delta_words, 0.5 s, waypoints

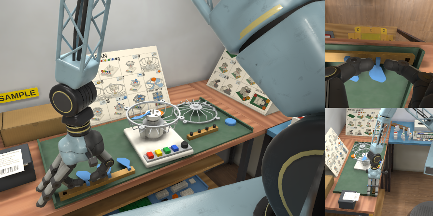R -212 532 549, -1 100 0, -86 -1 -51, 19, tips 0 -22 157, 30 124 157, 0 20 160, -30 119 162. Camera 566, 1 46 89, 100 -1 0

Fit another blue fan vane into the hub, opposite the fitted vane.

R down 9 tipaway 0 close 2t500502501i500499501m500499500r500506494
